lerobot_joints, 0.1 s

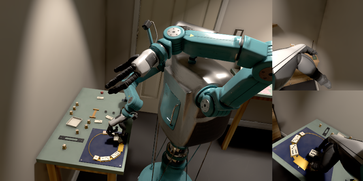R joints 53 22 -81 115 15 -88 107, 419 1 52, 0 34 -94, 96 -27 -10, 10, tips 18 29 106, 18 63 108, 7 45 65. L joints 9 146 31 116 91 -64 146, 493 276 583, 77 -25 -59, -33 -94 -3, 96, tips 15 12 123, 21 -106 124, 4 -106 125. Torso joints 319. Base. Camera 585 785 863, -26 -81 -52, -96 25 9
{"right_j1.pos": 53.2, "right_j2.pos": 22.0, "right_j3.pos": -81.0, "right_j4.pos": 114.6, "right_j5.pos": 15.1, "right_j6.pos": -88.2, "right_j7.pos": 107.2, "right_grip.pos": 10, "right_thumb_x.pos": 17.9, "right_thumb_y.pos": 28.9, "right_thumb_z.pos": 106.5, "right_index_x.pos": 17.8, "right_index_y.pos": 63.2, "right_index_z.pos": 108.3, "right_middle_x.pos": 6.5, "right_middle_y.pos": 44.7, "right_middle_z.pos": 64.5, "left_j1.pos": 9.2, "left_j2.pos": 146.4, "left_j3.pos": 30.9, "left_j4.pos": 115.9, "left_j5.pos": 91.0, "left_j6.pos": -64.4, "left_j7.pos": 146.5, "left_grip.pos": 100, "left_thumb_x.pos": 15.1, "left_thumb_y.pos": 12.0, "left_thumb_z.pos": 123.1, "left_index_x.pos": 21.2, "left_index_y.pos": -105.6, "left_index_z.pos": 124.2, "left_middle_x.pos": 4.1, "left_middle_y.pos": -106.2, "left_middle_z.pos": 125.3, "t1.pos": 318.8, "forward.pos": 0.0, "left.pos": 0.0, "turn_left.pos": 0.0}

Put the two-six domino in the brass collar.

{"right_j1.pos": 50.9, "right_j2.pos": 13.3, "right_j3.pos": -82.8, "right_j4.pos": 109.8, "right_j5.pos": 11.4, "right_j6.pos": -94.7, "right_j7.pos": 112.9, "right_grip.pos": 0, "right_thumb_x.pos": 18.2, "right_thumb_y.pos": 31.6, "right_thumb_z.pos": 105.4, "right_index_x.pos": 18.7, "right_index_y.pos": 57.8, "right_index_z.pos": 106.0, "right_middle_x.pos": 6.5, "right_middle_y.pos": 44.7, "right_middle_z.pos": 64.4, "left_j1.pos": 9.2, "left_j2.pos": 146.5, "left_j3.pos": 31.0, "left_j4.pos": 116.0, "left_j5.pos": 91.0, "left_j6.pos": -64.3, "left_j7.pos": 146.5, "left_grip.pos": 100, "left_thumb_x.pos": 15.1, "left_thumb_y.pos": 11.9, "left_thumb_z.pos": 123.1, "left_index_x.pos": 21.2, "left_index_y.pos": -105.6, "left_index_z.pos": 124.3, "left_middle_x.pos": 4.1, "left_middle_y.pos": -106.1, "left_middle_z.pos": 125.3, "t1.pos": 318.8, "forward.pos": 0.1, "left.pos": 0.0, "turn_left.pos": 0.0}
